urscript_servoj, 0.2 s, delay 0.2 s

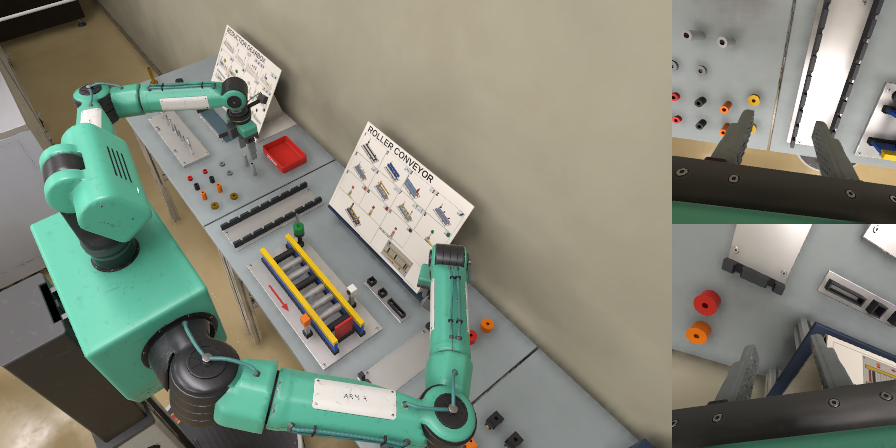R joints 73 44 -83 89 76 -76 10, 667 -249 138, 13 9 -99, -57 82 0, 54. L joints 78 76 -80 107 86 -88 30, 519 460 229, 1 0 -100, -1 -100 0, 60. Torso joints 768. Base. Camera 79 -618 1217, 37 52 -77, 80 -60 -1
servoj([1.2746, 0.7653, -1.4403, 1.5491, 1.3290, -1.3331, 0.1764]) # right
rq_move(130) # right
servoj([1.3631, 1.3250, -1.3978, 1.8695, 1.5094, -1.5413, 0.5307]) # left
rq_move(116) # left
set_torso([0.768])
set_base([0.000, 0.000, 0.0000])

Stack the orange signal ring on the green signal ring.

servoj([1.2400, 0.7053, -1.3975, 1.1886, 1.3131, -1.2536, 0.1799]) # right
servoj([1.3622, 1.3249, -1.3984, 1.8692, 1.5088, -1.5400, 0.5306]) # left
set_base([0.000, 0.000, 0.0001])
